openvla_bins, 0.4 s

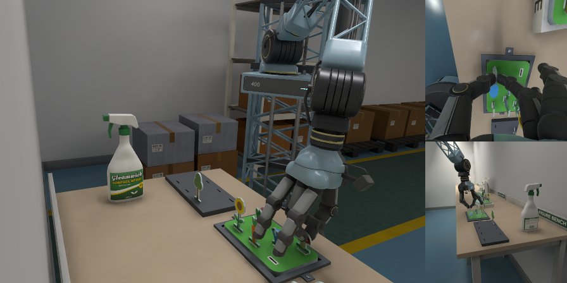R 188 179 630, -13 97 22, -87 -1 -50, 0, tips 0 -11 175, 30 95 177, 0 9 177, -30 95 177. Camera 396, 5 -96 -27

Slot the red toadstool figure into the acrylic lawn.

128 134 129 128 128 128 0 128 128 128 128 128 128 128 128 128 128 128 128
